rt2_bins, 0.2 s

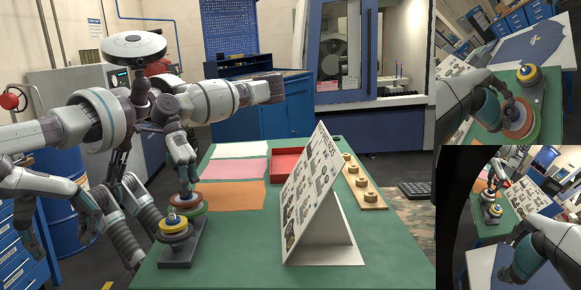R 583 -656 226, 0 -1 -100, 32 95 -1, 58, tips 21 18 154, 30 97 155, 6 97 155. L 506 -222 142, 0 0 -100, -92 40 0, 12, tips 8 -34 153, 36 -77 155, 9 -55 87. Base. Camera 1184 -946 546, -57 77 -28, 82 57 -11

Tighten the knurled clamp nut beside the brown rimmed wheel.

0 128 128 128 128 128 128 129 128 128 128 128 128 128 128 128 128 128 128 128 128 128 128 255 127 127 128 130 130 128 128 128 128 128 128 128
